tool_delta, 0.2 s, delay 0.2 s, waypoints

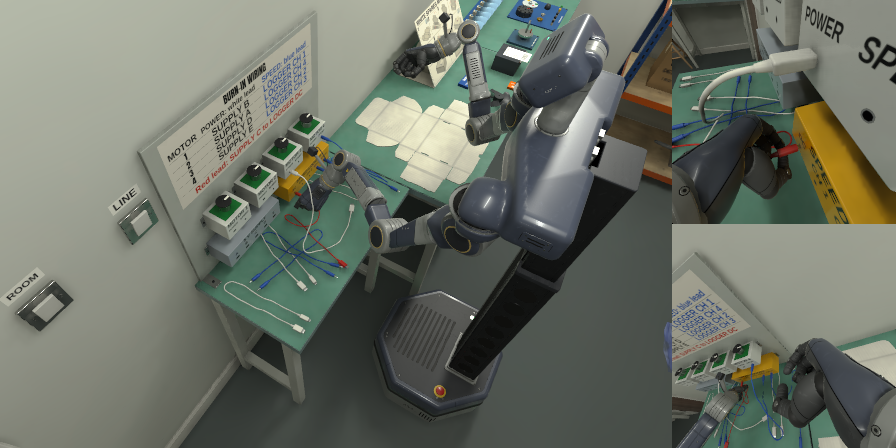R 228 844 1195, -54 48 -69, -67 26 70, 6, tips 17 32 106, 18 63 108, 6 43 74, -10 40 66, -21 39 60. L -93 1158 935, -38 83 40, 52 -17 84, 0, tips 16 -42 106, 20 -50 107, 6 -45 61, -10 -43 56, -22 -42 51. Base. Camera 1216, 2 81 59, 100 -2 0

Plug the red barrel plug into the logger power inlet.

R500500500500500500501t499499500i499499501m500500500r500500500l500500500 L506500503500499498500t505478483i505520482m501500503r500500500l500500500 B500500500
